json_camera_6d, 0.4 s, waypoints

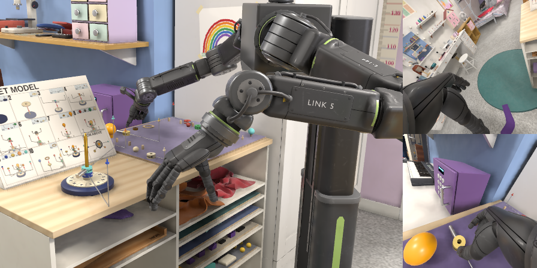R -283 -46 1857, -46 85 27, 8 -27 96, 27, tips 12 12 104, 12 66 105, 6 37 63, -8 34 55, -18 33 50. L -29 104 765, -2 96 27, 98 -4 21, 81, tips 13 10 103, 18 -89 104, 3 -90 105, -11 -90 102, -24 -88 86. Base. Camera 525, 2 -96 -27
{"right": {"position": [-0.283, -0.046, 1.857], "rotation": [-0.887, -0.459, -0.056, 0.078, -0.268, 0.960], "gripper": 0.027, "thumb": [0.012, 0.012, 0.104], "index": [0.012, 0.066, 0.105], "middle": [0.006, 0.037, 0.063], "ring": [-0.008, 0.034, 0.055], "little": [-0.018, 0.033, 0.050]}, "left": {"position": [-0.029, 0.104, 0.765], "rotation": [-0.213, -0.267, 0.940, 0.977, -0.036, 0.212], "gripper": 0.081, "thumb": [0.013, 0.010, 0.103], "index": [0.018, -0.089, 0.104], "middle": [0.003, -0.090, 0.105], "ring": [-0.011, -0.090, 0.102], "little": [-0.024, -0.088, 0.086]}, "base": [0.000, 0.000, 0.000]}

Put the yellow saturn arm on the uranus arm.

{"right": {"position": [-0.290, -0.026, 1.864], "rotation": [-0.887, -0.458, -0.055, 0.078, -0.267, 0.960], "gripper": 0.027, "thumb": [0.013, 0.013, 0.104], "index": [0.012, 0.066, 0.105], "middle": [0.006, 0.037, 0.063], "ring": [-0.008, 0.034, 0.056], "little": [-0.018, 0.033, 0.049]}, "left": {"position": [-0.029, 0.104, 0.765], "rotation": [-0.213, -0.267, 0.940, 0.977, -0.036, 0.212], "gripper": 0.081, "thumb": [0.013, 0.010, 0.103], "index": [0.018, -0.089, 0.104], "middle": [0.003, -0.090, 0.105], "ring": [-0.011, -0.090, 0.102], "little": [-0.024, -0.088, 0.086]}, "base": [0.000, 0.000, 0.000]}
